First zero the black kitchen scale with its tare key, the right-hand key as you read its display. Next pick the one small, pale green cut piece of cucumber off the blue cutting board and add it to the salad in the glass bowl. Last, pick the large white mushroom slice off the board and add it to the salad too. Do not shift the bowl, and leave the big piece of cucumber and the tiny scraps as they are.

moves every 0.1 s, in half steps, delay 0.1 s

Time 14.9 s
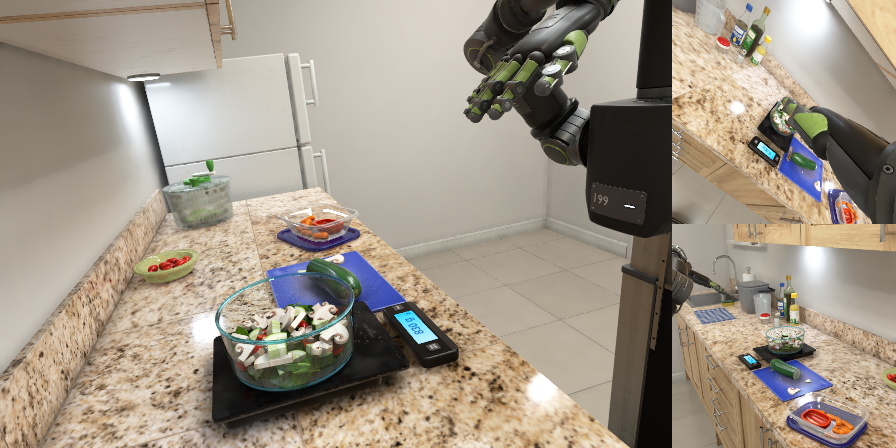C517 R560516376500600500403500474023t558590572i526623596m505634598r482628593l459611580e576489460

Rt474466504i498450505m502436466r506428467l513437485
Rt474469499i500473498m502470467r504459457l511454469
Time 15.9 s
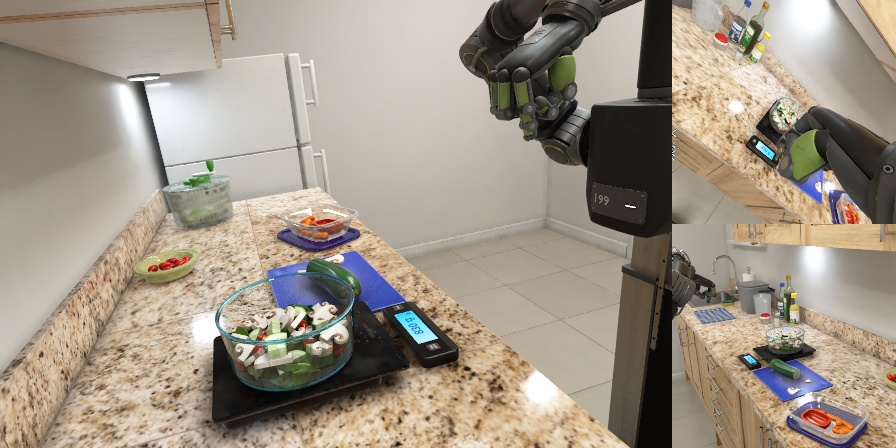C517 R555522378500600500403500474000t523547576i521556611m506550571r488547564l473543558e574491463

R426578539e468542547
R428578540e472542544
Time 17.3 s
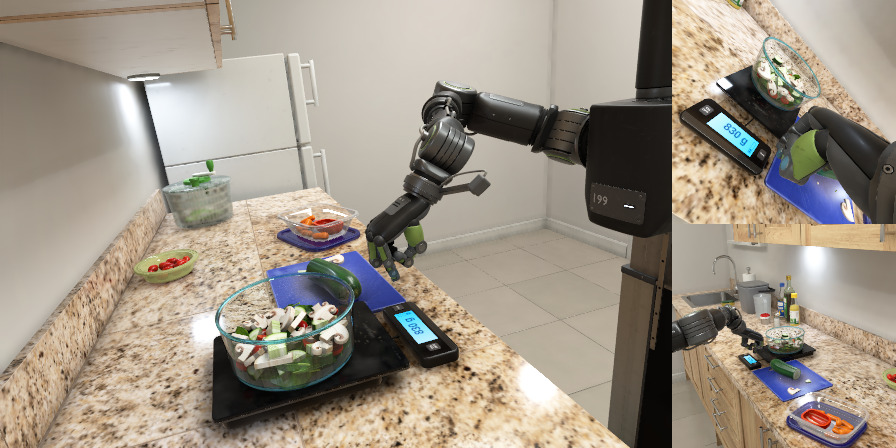C517 R514574401501600500403501474000t523546576i521553610m506550571r488547564l473543558e561516483

hold
hold
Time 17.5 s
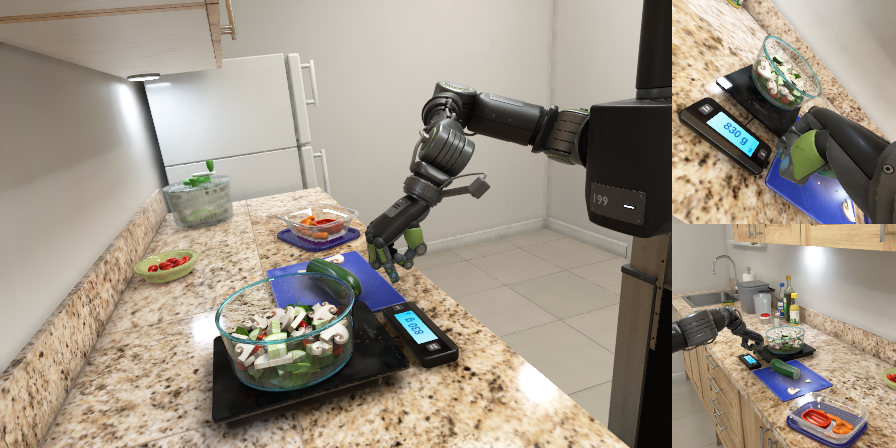C517 R514574401500600500403500474000t523546576i521553610m506550571r488547564l473543558e561516483

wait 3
R502496496
hold
hold
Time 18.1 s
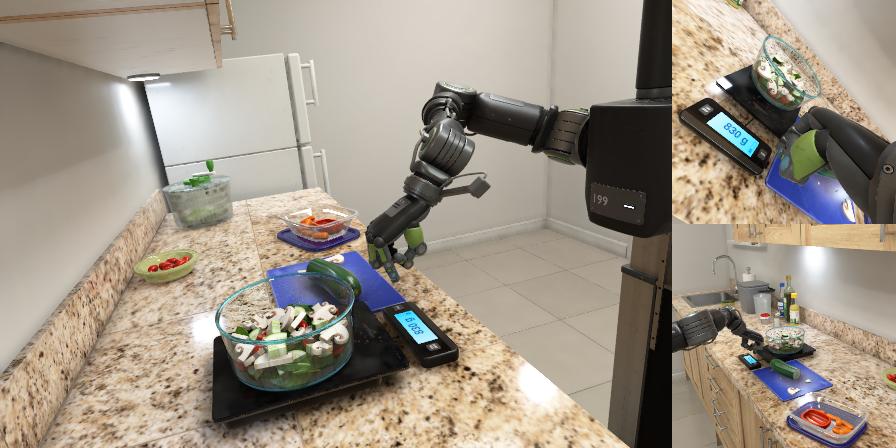C517 R514574400500600500403500474000t523546576i521553610m506550571r488547564l473543558e560516483

hold
R504516498
R504534498502500502500
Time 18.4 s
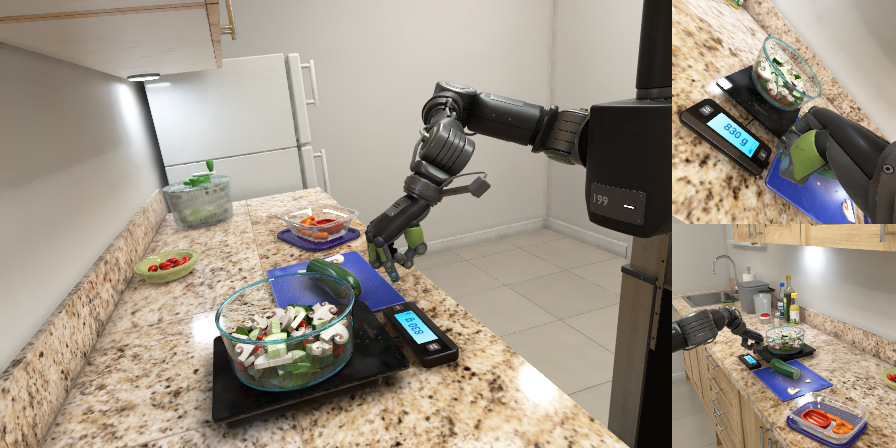C517 R514574400500600500403500474000t523546576i521553610m506550571r488547564l473543558e560516483

R504542498
R502538498
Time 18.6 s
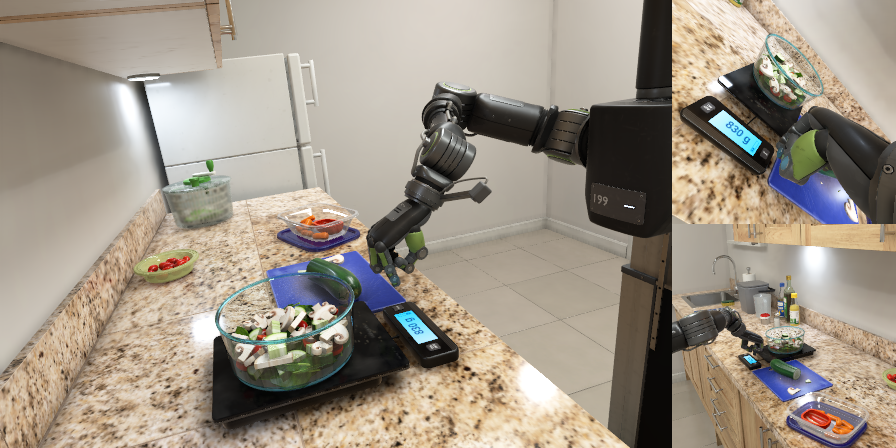C517 R514577400500600500403500474000t523546576i521553610m506550571r488547564l473543558e560516483

R502530498
R502524498
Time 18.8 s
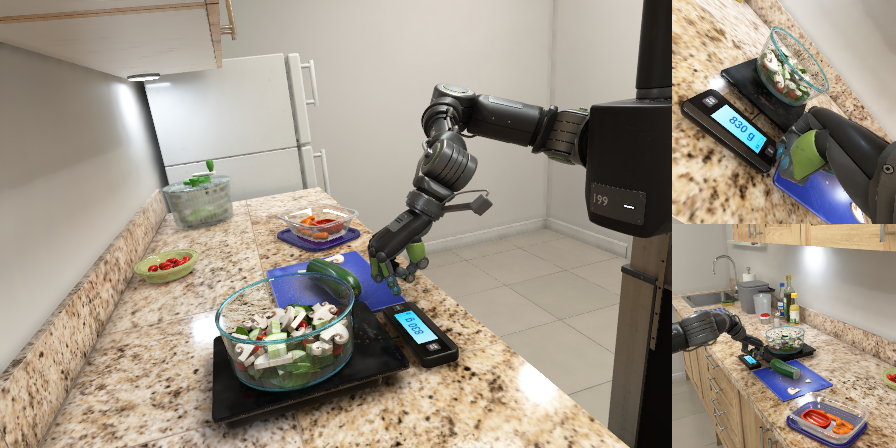C517 R514581400499600501403500474000t523546576i521553610m506550571r488547564l473543558e559517482

R502518498
R502516498
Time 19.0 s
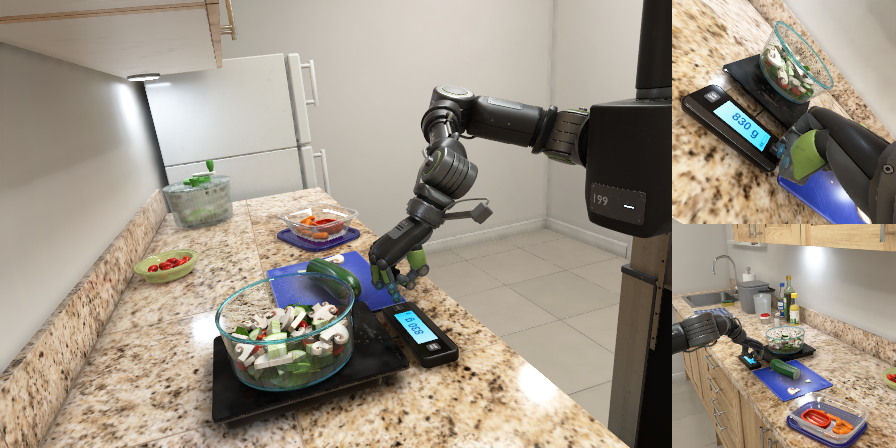C517 R514584400499600500403500474000t523546576i521553610m506550571r488547564l473543558e559518482

R502510498
Ri500499500
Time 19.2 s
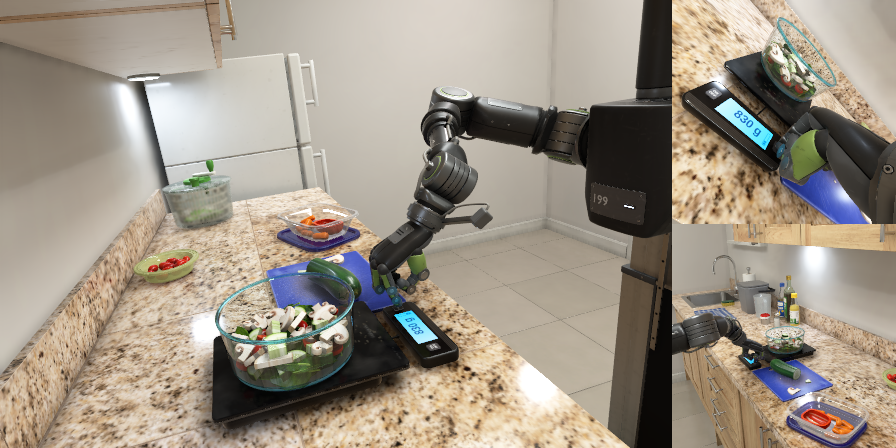C517 R514585400499600500403500474000t523546576i521553610m506550571r488547564l473543558e559519481

Ri500499500
hold
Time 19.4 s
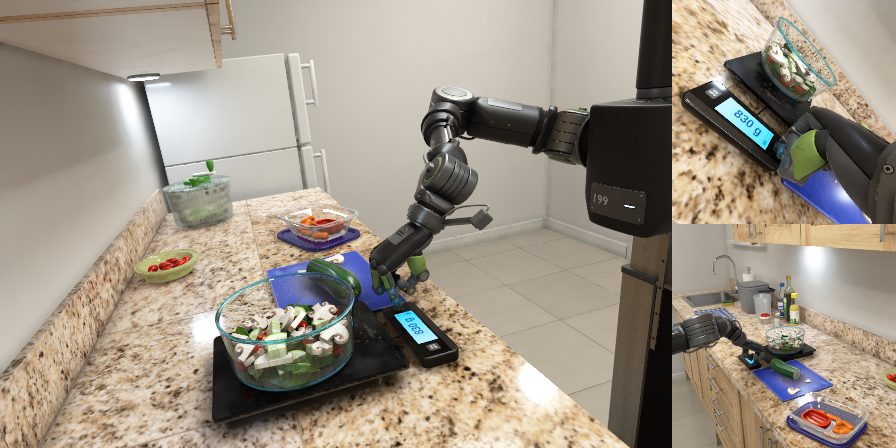C517 R514586400499600500403499474000t523546576i521553610m506550571r488547564l473543558e559519481

hold
R502480498i500501500e501500506
R502456498
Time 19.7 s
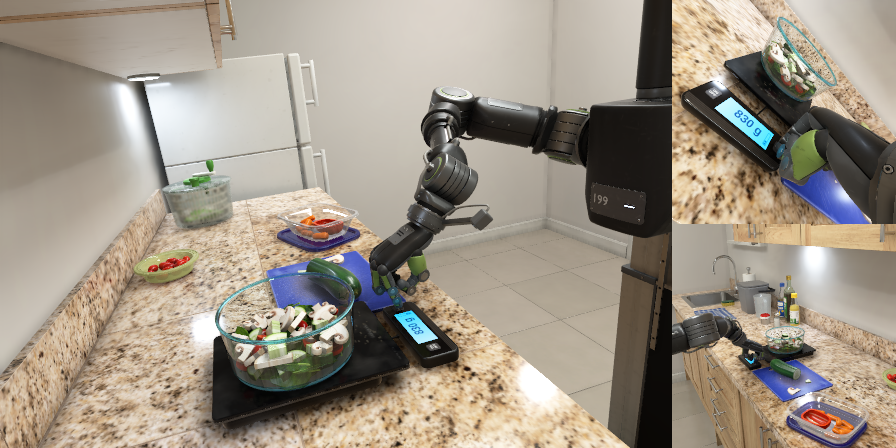C517 R514585400499600500403499474000t523546576i521553610m506550571r488547564l473543558e559519481

R502442498i500499500
R502444498
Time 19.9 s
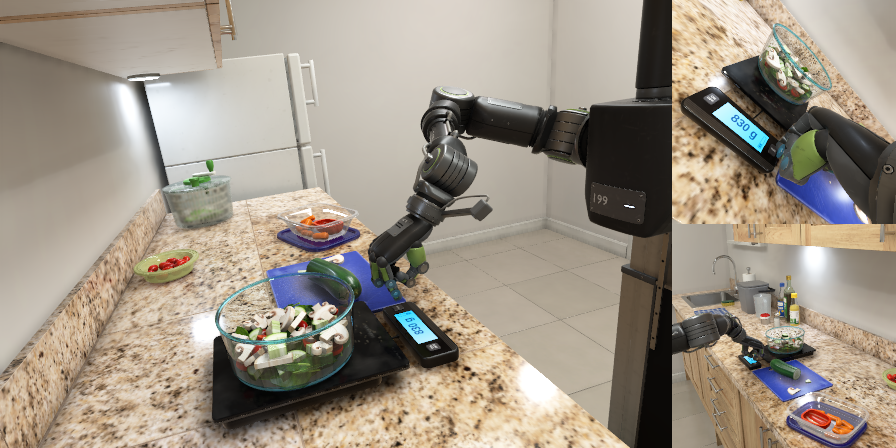C517 R514581400499600500403500474000t523546576i521553610m506550571r488547564l473543558e559518482

R502462498
Ri500501500
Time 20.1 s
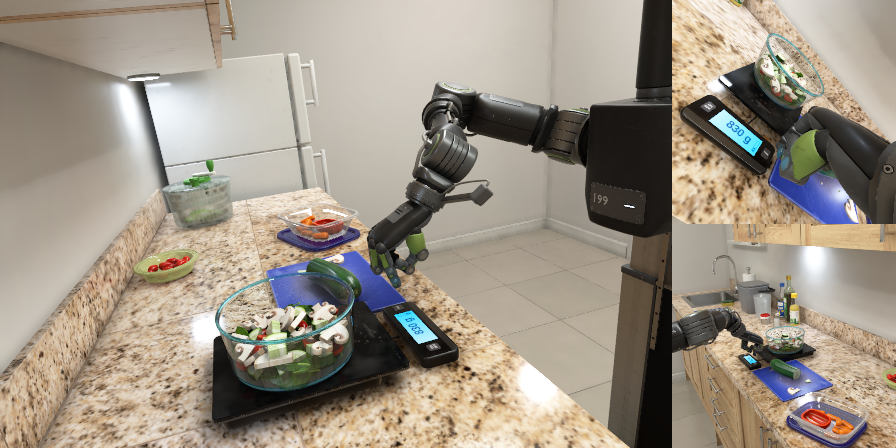C517 R514575400499600500403499474000t523546576i521553610m506550571r488547564l473543558e560516483

Ri500499500
Ri500501500
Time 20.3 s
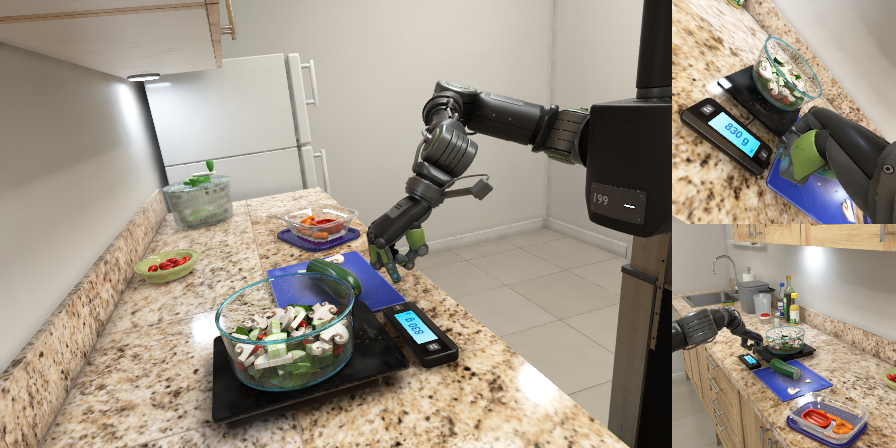C517 R514574400499600500403500474000t523546576i521553610m506550571r488547564l473543558e560515483

hold
Rt499500502i499503501
Rt498498514i498514503
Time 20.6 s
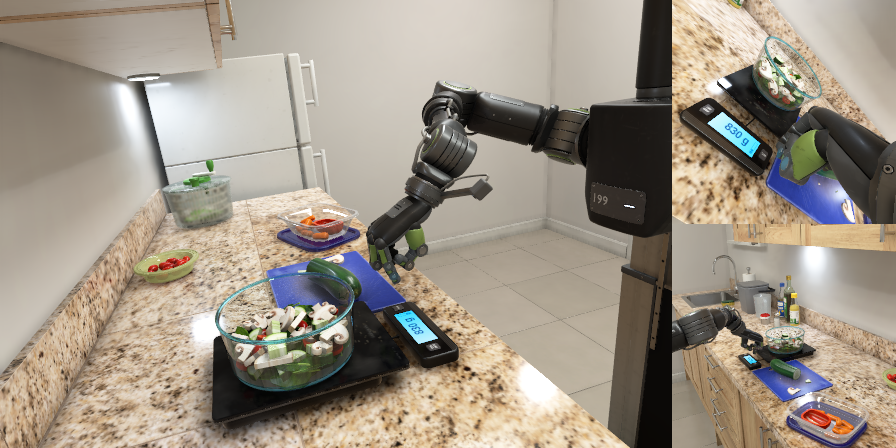C517 R514575400499600500403500474000t523546576i521553610m506550571r488547564l473543558e560515483

Rt496484530i497530503
Rt494462534i497536500l501500500
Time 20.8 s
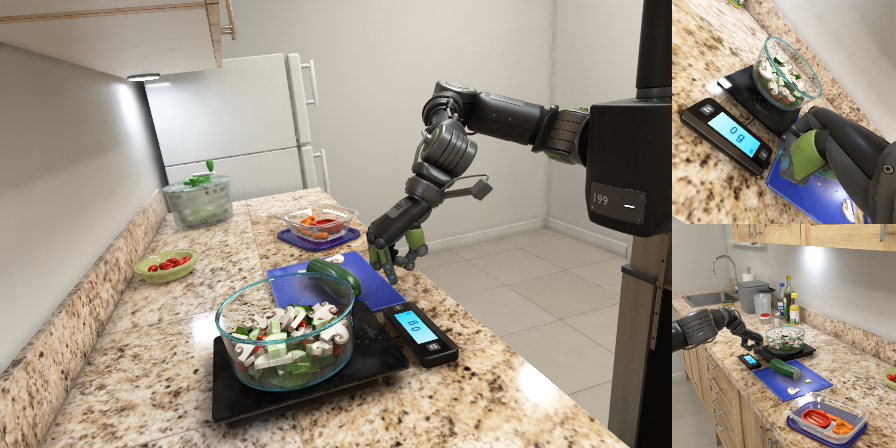C517 R514575400499600500403500474000t522546583i519561612m506550571r488547564l473543558e560515483

Rt495457524i498534496
hold
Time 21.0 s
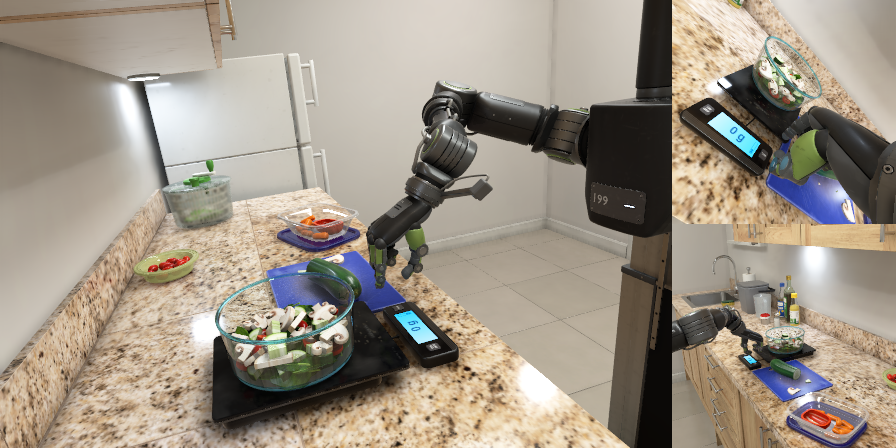C517 R514575400500600500403500474026t518525609i517585613m506550571r488547564l473543558e560515483

Rt499481501
hold
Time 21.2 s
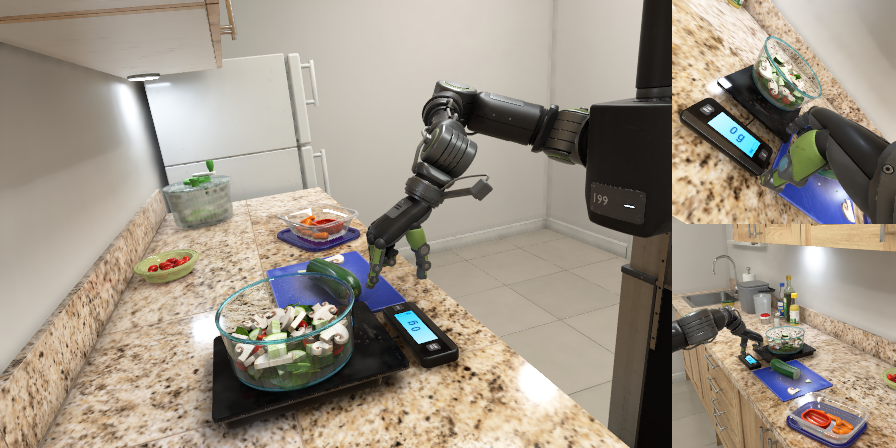C517 R514575400500600500403500474052t516504614i517596610m506550571r488547564l474543558e560515483

hold
Rt500498500
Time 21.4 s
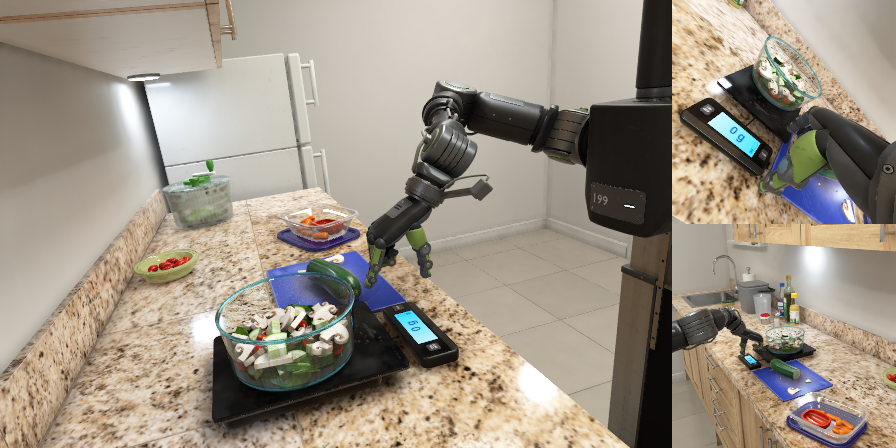C517 R514575400500600500403500474059t516499613i517597610m506550571r488547564l474543558e560515483

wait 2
R486498521498502500500t500504500i500496501
R466498545496506500500t500509500i500493499
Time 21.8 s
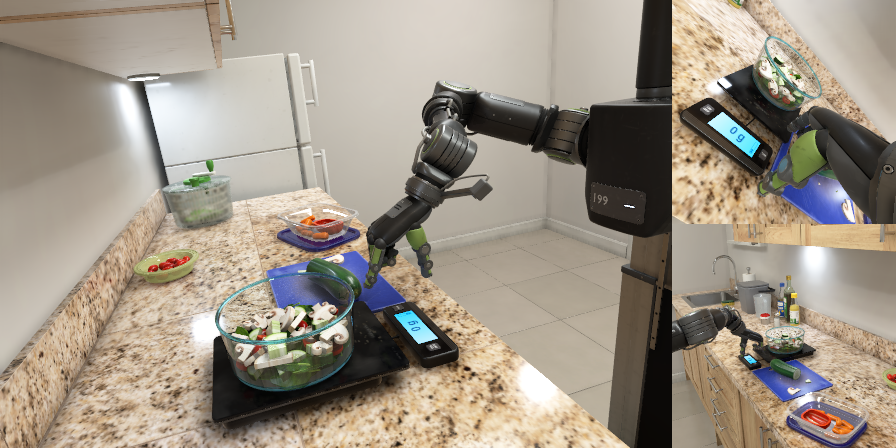C517 R514575400500600500403500474060t516498613i517598610m506550571r488547564l474543558e560515483

R445498569496512498500t500511495i501488490
R436498583496514498500t501511490i502489486e516522548
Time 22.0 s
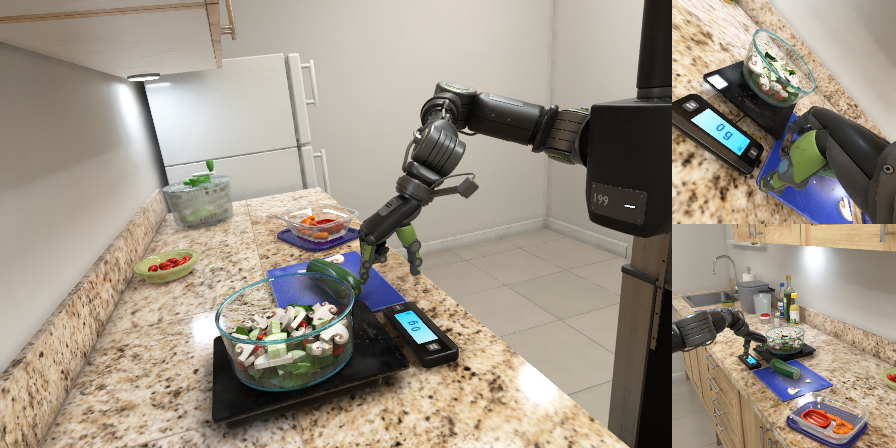C517 R510575406500600499403500477050t516504613i517591611m506550571r488547564l474543558e561516486

R432500590494514497500t502512485i502492488
R429500592494514497500t502511488i502492495
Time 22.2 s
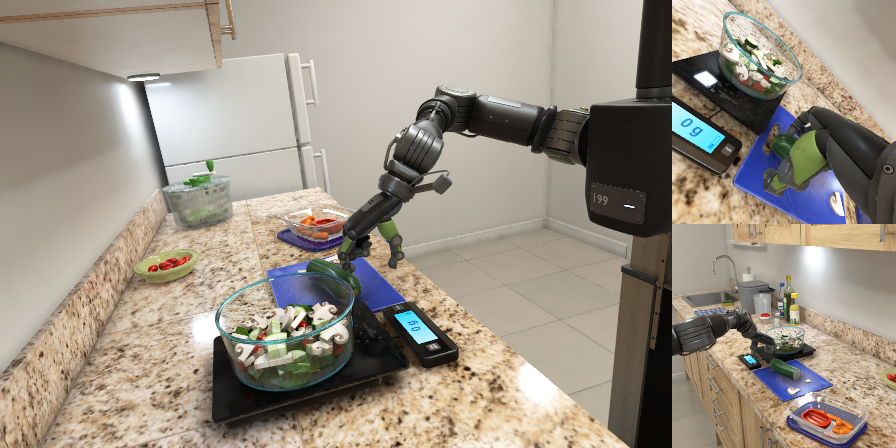C517 R503574414501600497402500482038t517512607i519582600m506550571r488547564l474543558e563518490

R430500590494516497500t501511493i501492499
R430502590494516497500t500510497i500495500
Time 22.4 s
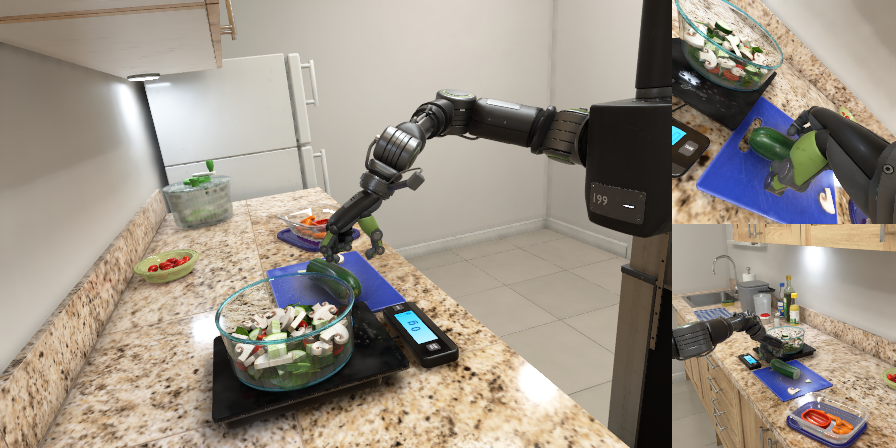C517 R495575424502600495401501487029t518519599i520578598m506550571r488547564l474543558e564520494

R430506590494514499500t500502499
R432510590496514500500t501505498i501493498m500500498r500500498l500501499e501524512
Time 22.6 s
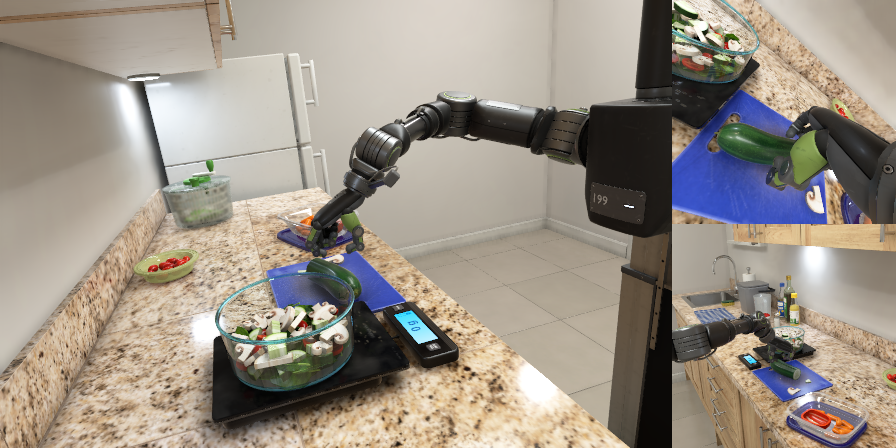C517 R488575433503600492400502492022t518525598i520575598m506550571r488547564l474543558e565521497

R434512586496514500500t500501500i500499500m500501500r500500499l500501500
R439514579496512498500t500502500m500500501
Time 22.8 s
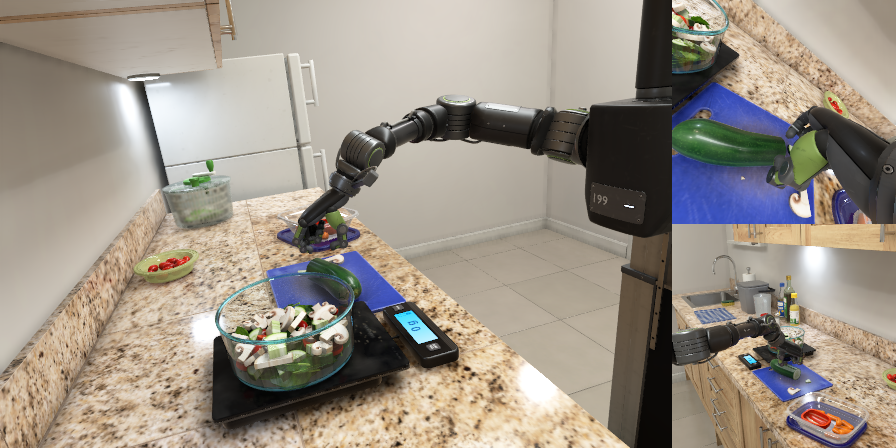C517 R481576442503600491400503497019t519526597i520572597m506550570r488547563l474544557e566523498

R452512562496510500500t500505498i500496499m501500500r500500499l500500499
R468510543498508500500t500501500i500501500m500500501r500499501l500499500
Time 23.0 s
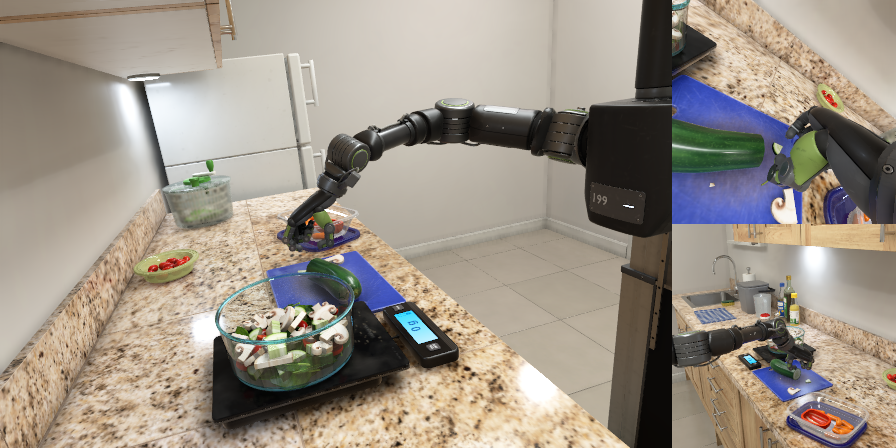C517 R475578450504599489400504500019t519527597i520573597m506550571r488547563l474544558e565525498

R484504521
Rr500500501l500500501
